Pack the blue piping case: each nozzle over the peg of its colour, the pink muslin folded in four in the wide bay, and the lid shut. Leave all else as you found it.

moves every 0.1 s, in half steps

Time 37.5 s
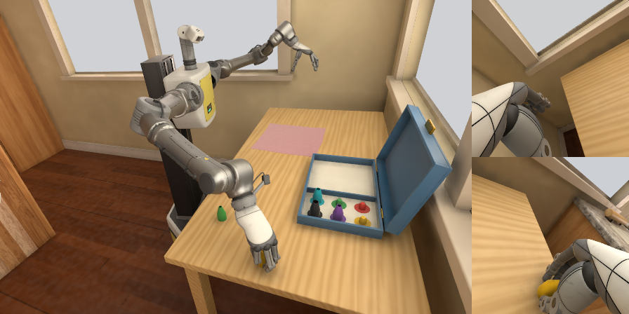C530 R505643367500600500540500408022t516532633i525569635m506572635r489544569e427567440 L588588632500600500401500516104t509510633i525388635m506387635r489387631e530577710

R499450503t502525491i498488496m500485494r500500497
R502422504t502524492r500500497
R508408507t501520493i498490497m499486495r500500497
R534424516t501516495i499493498m499489496r500501497
R566450526t501516495r500501497
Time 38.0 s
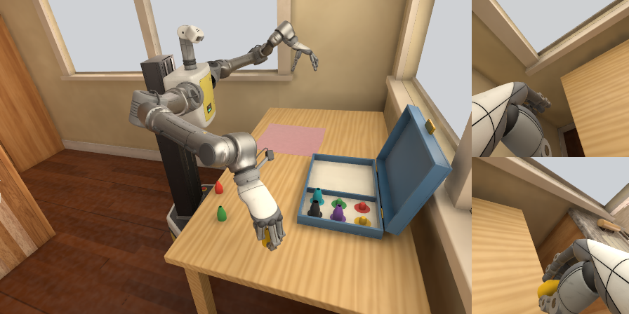C530 R510624369500600500540500408021t516533633i526568635m506572635r489544564e427561441 L588588633500600500401500516104t509510633i525388635m506387635r489387631e530577710

R588478533t501518495i499492498m500488496r500501497
R596492535t501518495
R598498539t501521493i498491497m500487495r500501498
R598496539t502524491i498490497m500486494
R599498540t502526491m500485494r500501499
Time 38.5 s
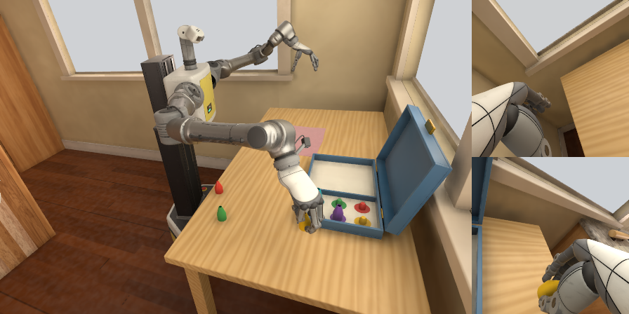C530 R535622378500600501540500408021t516533633i525568635m507571635r489546560e444574438 L588588632500600500401500516104t509510633i525388635m506387635r489387631e530577710

R598498539t502525491
R598498539t502525491i498489497
R596498540t501522492i498491497m499486495
R596498540t502525491i498489497m499485494
R596498540t502525491
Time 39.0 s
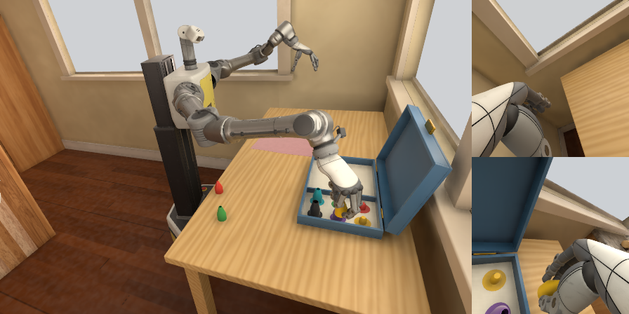C530 R559623386500600501540501408021t516533633i525568635m506571635r489546560e468580443 L588588632500600500401500516104t509510633i525388635m506387635r489387631e530577710

R592500537t502525491
R586498534497498499500t501525491
R564498527t501525491
R543498520t501525491
R519498510t501521493i499491497m500486495
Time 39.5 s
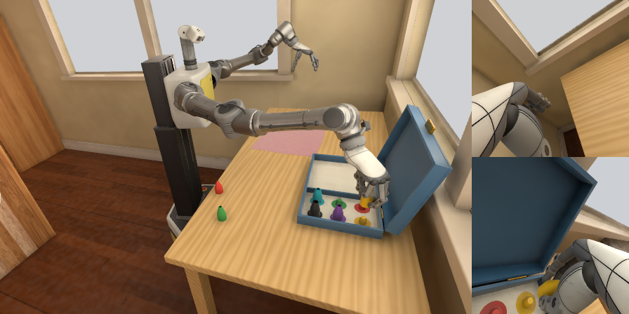C530 R580623394500600500541501409021t516533634i525568635m506571635r489546560e489579453 L589588632500600500401500516104t509510633i525388635m506387635r489387631e530577710

Rt500516495i499494498m500489496
Rt500517495
Rt500517495
Rt500517495
Rt500517495
R497512504t500517495
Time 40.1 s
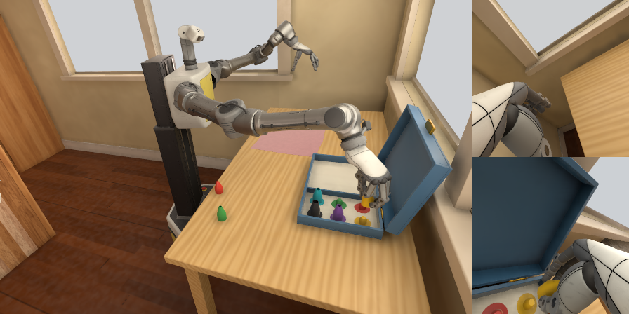C530 R580623394500600500541500409021t516532634i525568635m506571635r489546560e490579453 L588588632500600500401500516104t509510633i525388635m506387635r489387631e530577710

R497540506t500517495
R498556505t500517495
R497552504t500517495
R497538504t500517495
R496530505t499517495
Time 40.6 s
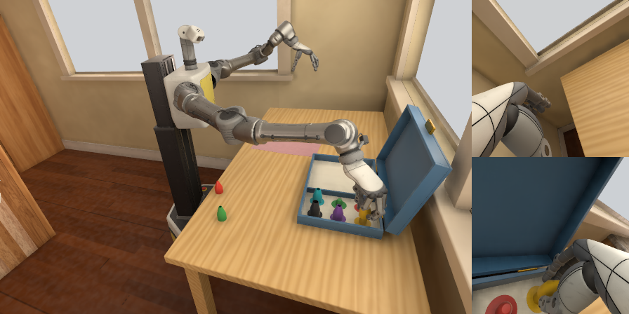C530 R580635395500600500541500409021t516532634i525568635m506571635r489546560e489585453 L589588632500600500401500516104t509510633i525388635m506387635r489387631e530577710

R497522504t499517495
R496516502t499517495
R496510502t499517495
Rt499517495
Rt499517495m500489495
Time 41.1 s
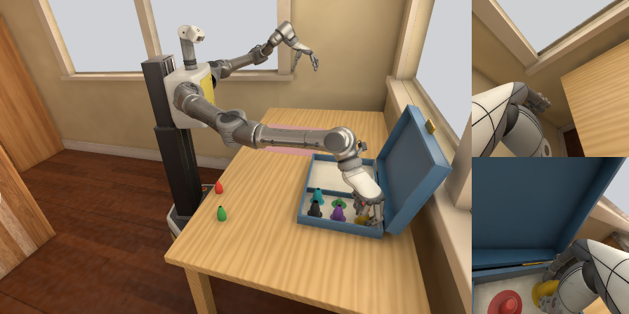C530 R580640395500600500541500409021t516532634i525568635m506571635r489546560e489588453 L588588632500600500401500516104t509510633i525388635m506387635r489387631e530577710

Rt499517495
Rt499517495
Rt499518495
R499498503t499513496i499496499m500492497
R499500503t500505499i500499500m500497499
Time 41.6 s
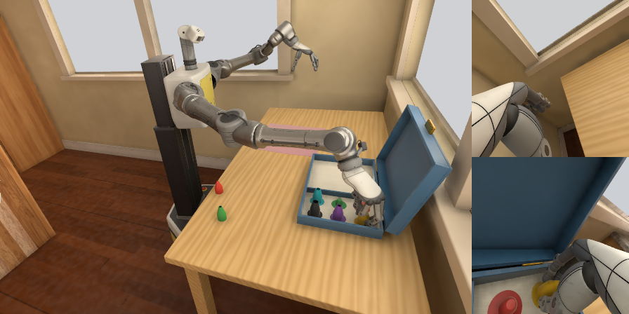C530 R580640395500600500541500409021t515532634i525568635m506571635r489546560e489587453 L588588632500600500401500516104t509510633i525388635m506387635r489387631e530577710

R498502505t500499500i500501500m500501500
hold
R497492504t500499500i500501500
R498472501i500501500m500501500
R496448502t500498500i500503500m500503500
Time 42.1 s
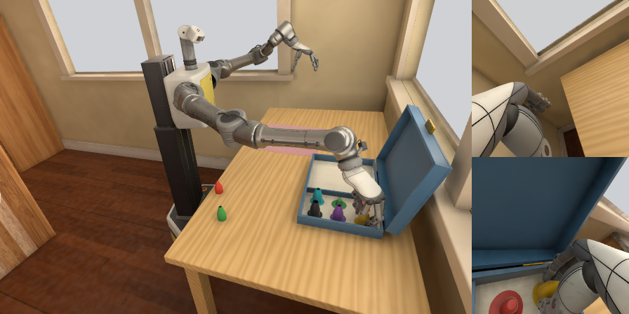C530 R580639395500600500541500409026t515529634i526570635m506573635r489546560e489587453 L588588632500600500401500516104t509510633i525388635m506387635r489387631e530577710

R487422505t499495500i500506500m500506500r500499503
R474412507500502500500i500506500m500504500r500499506
R445434511502514499500m501501500r500499506
R415468516502526499500t500499500r500499506
R398490518501532502500r500499505
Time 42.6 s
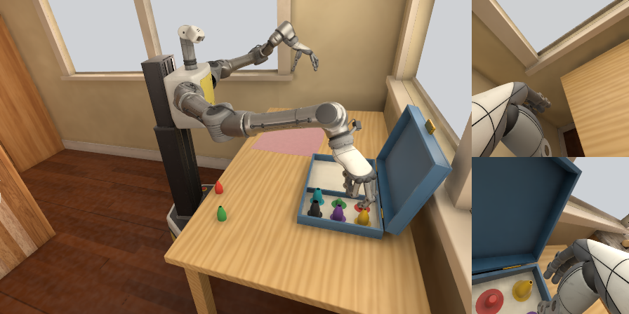C530 R570623397501600500532499405036t514525634i526576635m507577635r489545567e477579446 L588588632500600500401500516104t509510633i525388635m506387635r489387631e530577710

R395498520501532502500r500499504
R393500521503530501500
R390500520503530501500
R390500520504532503500
R390500520502532504500
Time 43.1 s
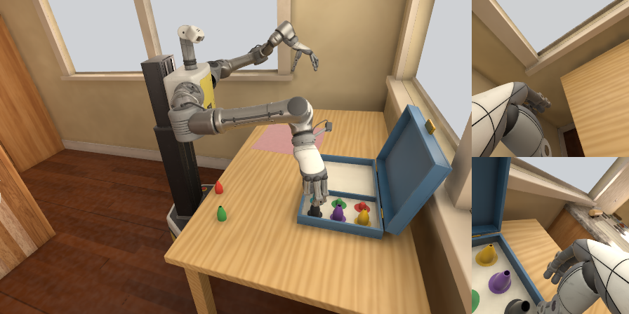C530 R542623401501600499504499400036t514525634i526576635m507577635r489544571e453573440 L588588632500600500401500516104t509510633i525388635m506387635r489387631e530577710

R393500521501530502500
R393500521503530501500
R390498520504530503500
R390498520504530503500
R390500520501532502500
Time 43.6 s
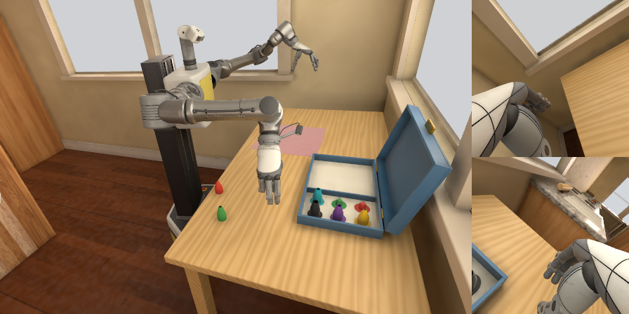C530 R514623406501600499476500403036t514525634i526576635m507577635r489544571e433561441 L588588632500600500401500516104t509510633i525388635m506387635r489387631e530577710

R392500519501532502500
R393500521503532501500
R393502521503532501500
R397510519502530504500
R405514517502526504500
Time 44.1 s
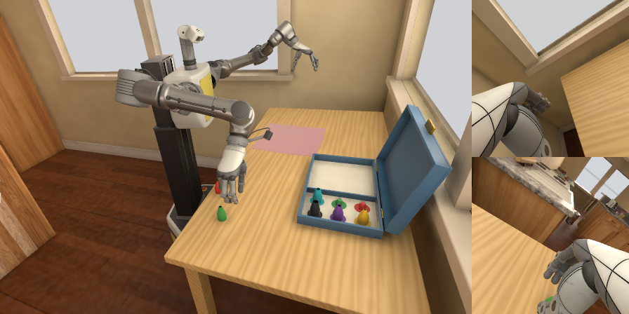C530 R486625411501600499450500413036t514525634i526576635m507577635r489544571e418545448 L588588632500600500401500516104t509510633i525388635m506387635r489387631e530577710

R425514513503520501500
R448510509503514501500
R474506507501508502500
R490500503
hold
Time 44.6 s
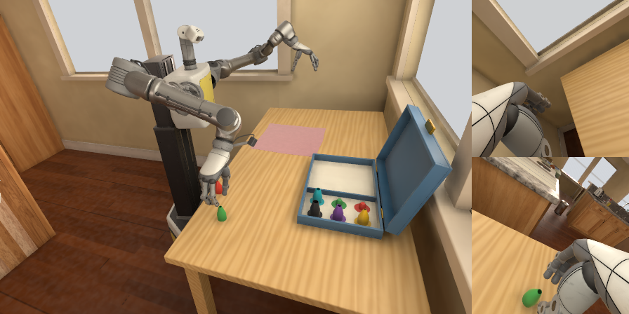C530 R474627413500600500441500420036t514525634i526576635m507577635r489544571e413539452 L588588632500600500401500516104t509510633i525388635m506387635r489387631e530577710

hold
R500516500t500498500i500502500m500502500
R501534497t499495500i500506500m500505500
R500550496t499495500m500505500
R500554496
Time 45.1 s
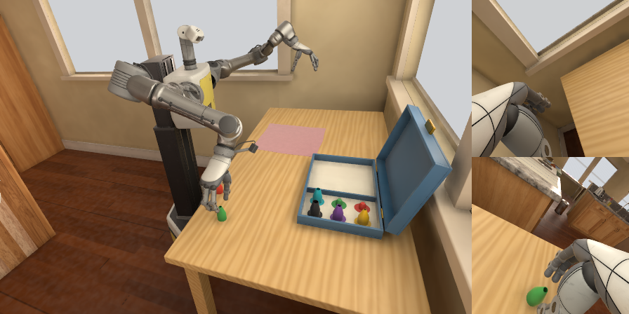C530 R475634412500600500441500420044t514521634i526581635m507581635r489544571e415542450 L588588632500600500401500516104t509510633i525388635m506387635r489387631e530577710

R501546497
R500530500t500499500
R498514501
hold
hold
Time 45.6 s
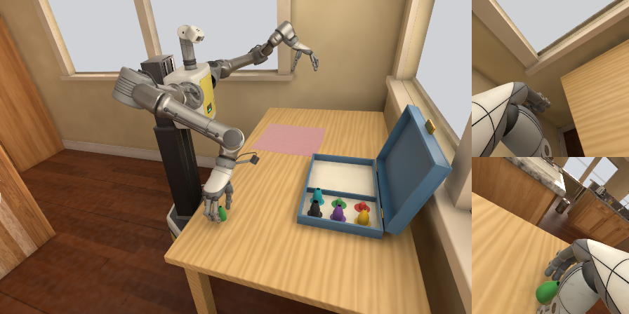C530 R475642411500600500441500420047t513519634i526582635m507582635r489544571e418546448 L588588632500600500401500516104t509510633i525388635m506387635r489387631e530577710

hold
R499502503500498500500t501504500i500497500m500497500
R499506503t501507500i500493500m500493500
Rt502510500i500490500m500490500
R498500501t502511500i500489500m500489500
Rt501507500m500493500
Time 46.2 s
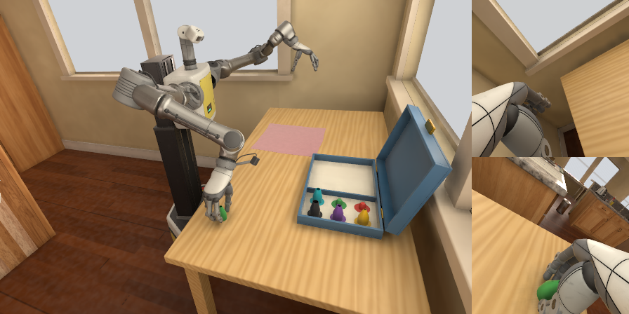C530 R475643411500600500441500419027t515529634i526572635m507572635r489544571e418546447 L588588632500600500401500516104t509510633i525388635m506387635r489387631e530577710

Rt500506498i499497499m500497498
Rt501516495i499495498m499493497r500500497
R499494503t502526490i498490496m499488494
R497472504t502524492m499487495r500500497
R499446503t501516495i499492498m500488496r500500497
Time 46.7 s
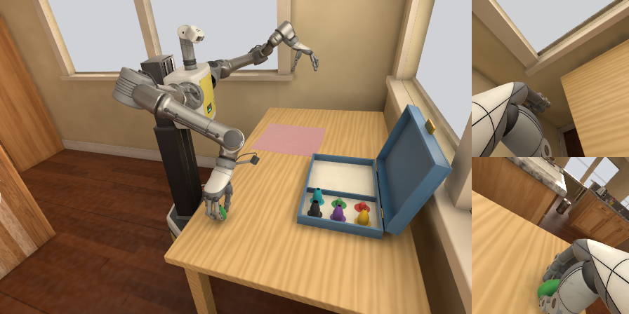C530 R475641411500600500441500419021t516533633i525568634m506572635r489544568e418545448 L588588632500600500401500516104t509510633i525388635m506387635r489387631e530577710

R504420503t500515496r500500497
R513406502500498500500t500516495m500489496r500500497
R538426503500488500500t500518495m500488496r500501497
R567458503500476500500t501521493i499492497m499487495r500501497
R592486503500468500500t501524492i499490497m499486495r500501497
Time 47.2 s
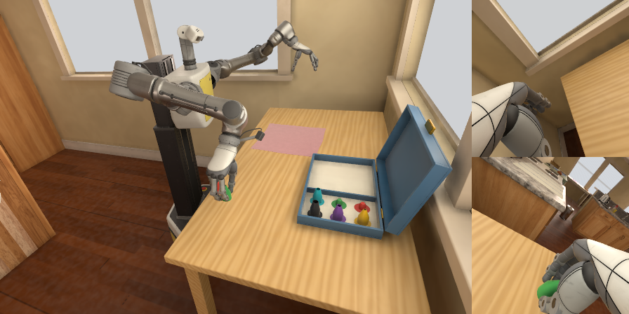C530 R483623412500600500449500414021t516532634i525568635m507571635r489545563e416543450 L588588633500600500401500516104t509510633i525388635m506387635r489387631e530577710

R605498505500464500500t501525491m499486494r500501498
R608500506500464500500t501526491i498489497m500484494r500501498
R608500508499462498500t501526491r500501499
R610500507499462498500t501526491
R608500508499462498500t501526491
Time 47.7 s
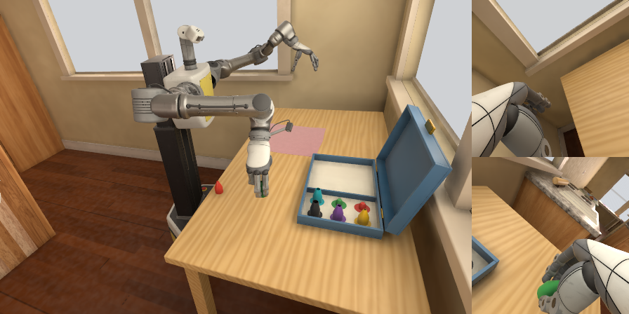C530 R512622413499600501480501402020t516532634i525567635m507571635r489546560e431560441 L588588632500600500401500516104t509510633i525388635m506387635r489387631e530577710

R610500507499462498500t501526491e572552487
R610500507499464498500t501526491e575550492
R610498507498464496500t501526491e580550496
R608500506496462497500t501526491e578542502
R606500507496462497500t500526491e578540506
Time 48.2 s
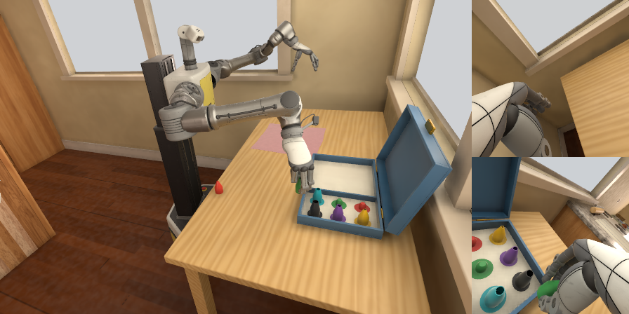C530 R541623414499600501513501401020t516532634i525567635m507571635r489546560e450572439 L588588632500600500401500516104t509510633i525388635m506387635r489387631e530577710

R606500507498462496500t500526491e578534511
R601500507498464496500t500526491e576534514
R594500507498468496500t500526491e573528518
R575500505499476498500t500526491
R552498504499482498500t500526491i499490497
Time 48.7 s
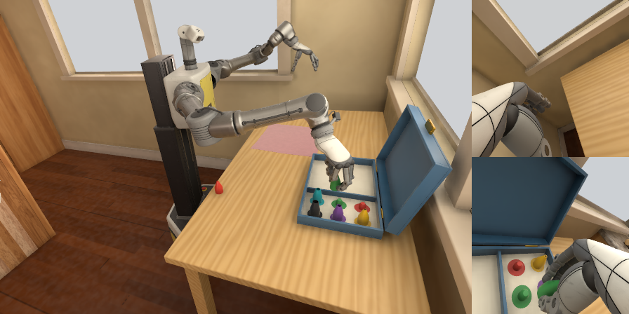C530 R565623415499600501540501408020t516532634i525567635m507571635r489546560e469580443 L588588632500600500401500516104t509510633i525388635m506387635r489387631e530577710

R527498504t500526491
Rt500526491
Rt499522492i498492497m500485494
Rt498517495i498495498m500488495
R499502503497500499500t498517495
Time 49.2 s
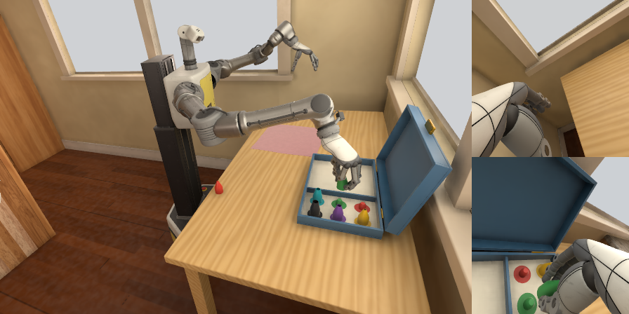C530 R570623415499600501545501411021t516532634i526567635m507571635r489546560e471580444 L588588632500600500401500516104t509510633i525388635m506387635r489387631e530577710

R497524504496500497500t498518494
R497548506t498518494
R497554504t498518494
R499546503t498518494
R499536503t498518494
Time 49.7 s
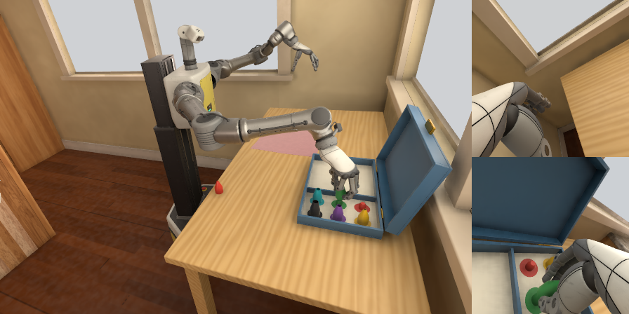C530 R570634416500600499545499411021t515532634i525567635m507571635r489546560e470584444 L588588632500600500401500516104t509510633i525388635m506387635r489387631e530577710

R497526504t498518494
R496518502t498518494
R498514501t498518495
R498506501t498518495
Rt498518495
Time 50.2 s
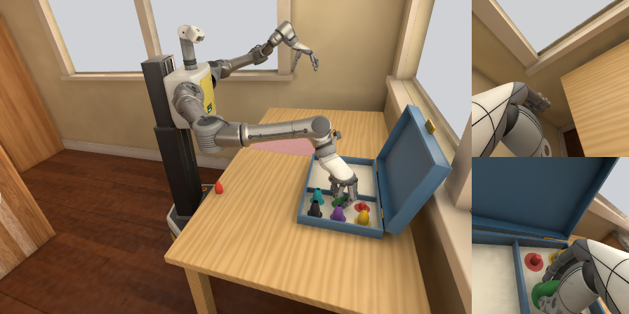C530 R570640416500600499545499411021t515531634i525567635m507571635r489546560e470587444 L588588632500600500401500516104t509510633i525388635m506387635r489387631e530577710

Rt498518494
Rt498518494
Rt498514496i500496499m499491496
R499502503t499505499i500499500m500497499
R499506503t500499500i500501500m501500500
Rm501500500
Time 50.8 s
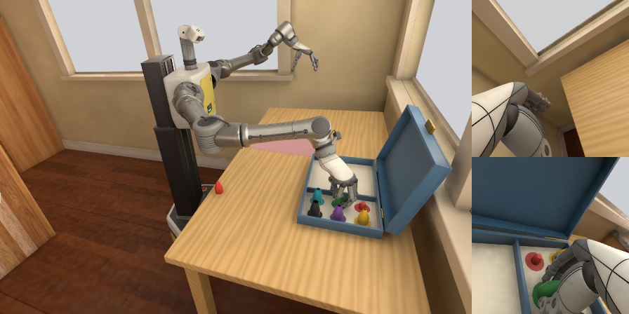C530 R570641416500600499545499411023t515530634i526568635m507572636r489546560e470587444 L588588632500600500401500516104t509510633i525388635m506387635r489387631e530577710

R496492502t500499500i500501500m500501500
R496472502502500499500i500501500
R496448502t500498500i500503500m500503500
R491424505500500500500t499495500i500506500m500505500r500499503
R478412510t499496500i500506500m500503499r500498506
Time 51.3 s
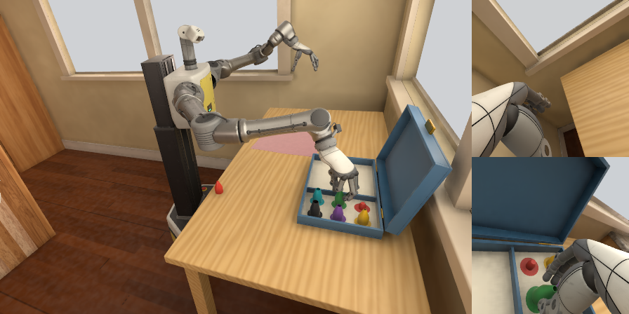C530 R570634416501600500545500411028t515528634i526570635m507574636r489546560e469583443 L588588632500600500401500516104t509510633i525388635m506387635r489387631e530577710

R448434517500512500500r500497507
R416466522501524502500i500502501m499500500r500499506
R400488526501528502500r500500505
R397498528501528502500i500501500r500500503
R393502525501528502500r500500502
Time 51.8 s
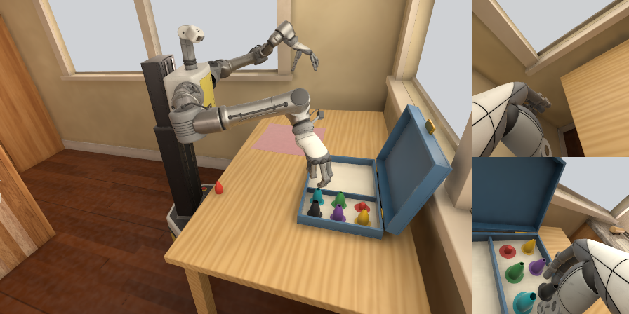C530 R549622421501600499528499404036t514525634i526576636m507577635r489544570e453574440 L588588632500600500401500516104t509510633i525388635m506387635r489387631e530577710

R394500522501528502500
R394500522502528504500
R393500521504528503500
R392500519503530501500
R393500516501530502500
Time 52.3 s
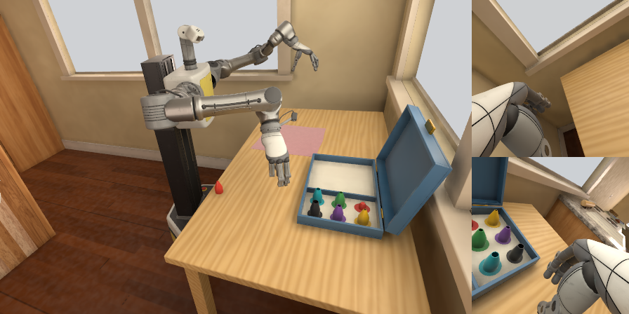C530 R521623426502600499502499400036t514525634i526577635m506577635r489544571e434561440 L588588632500600500401500516104t509510633i525388635m506387635r489387631e530577710

R393500516502530504500
R395500520502530504500
R397500532501526502500
R401502544501522502500
R406504552503518501500
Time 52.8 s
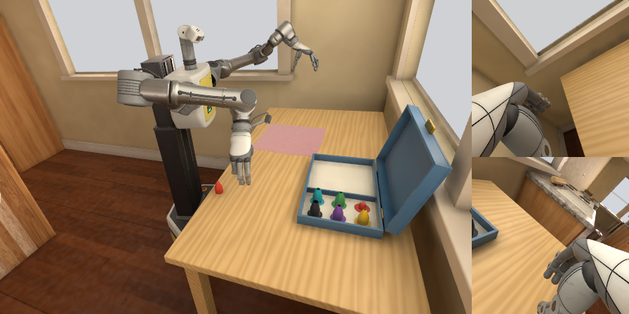C530 R494624433501600499478499402036t514525634i526577635m506577635r489544571e418545448 L588588632500600500401500516104t509510633i525388635m506387635r489387631e530577710

R409508555503516501500
R412510556501516502500
R418514550502516504500
R437512540504512503500
R456508528503508501500
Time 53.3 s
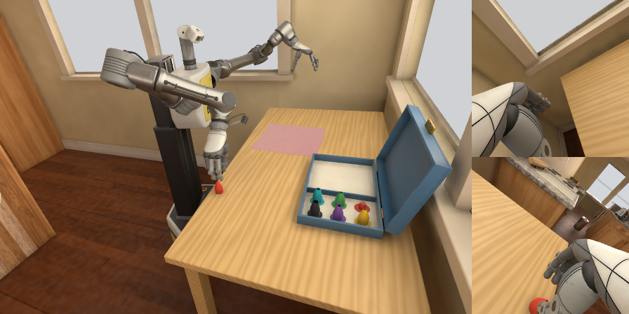C530 R473626446501600499465500406036t514525634i526577635m506577635r489544571e408533458 L588588632500600500401500516104t509510633i525388635m506387635r489387631e530577710

R476504515
R491502505501502502500
hold
hold
hold
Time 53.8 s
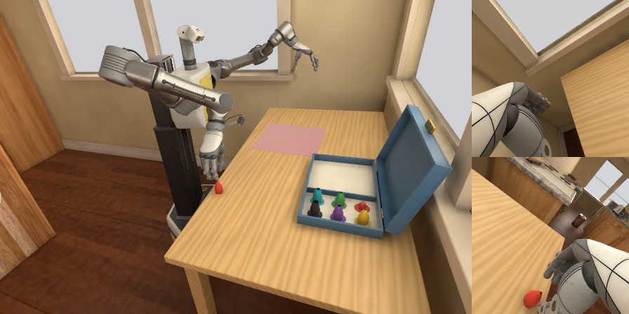C530 R471627448500600500464500407036t514525634i526577635m506577635r489544571e408532459 L589588632500600500401500516104t509510633i525388635m506387635r489387631e530577710

hold
R498514501t499496500i500504500m500504500
R497532499t499494500i500506500m500506500
R499550498t499495500
R499556498
